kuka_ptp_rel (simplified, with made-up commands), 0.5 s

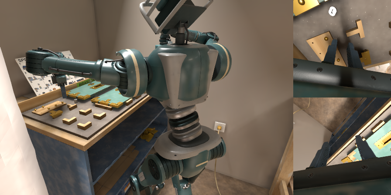R joints 107 41 -80 117 -69 103 -101, 359 -139 228, 0 0 -100, 0 100 0, 60. L joints 113 66 -120 84 -80 83 -74, 476 453 91, -1 1 -100, -100 -4 1, 24. Torso joints 373. Base. Camera -559 440 461, 83 -41 -39, -44 -90 -1

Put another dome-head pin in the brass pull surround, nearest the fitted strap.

R: PTP_REL {A1 0.00, A2 0.08, A3 0.01, A4 0.05, A5 0.01, A6 -0.01, A7 -0.03}
L: PTP_REL {A1 -7.47, A2 -5.07, A3 2.59, A4 -28.06, A5 3.84, A6 0.15, A7 -19.14}
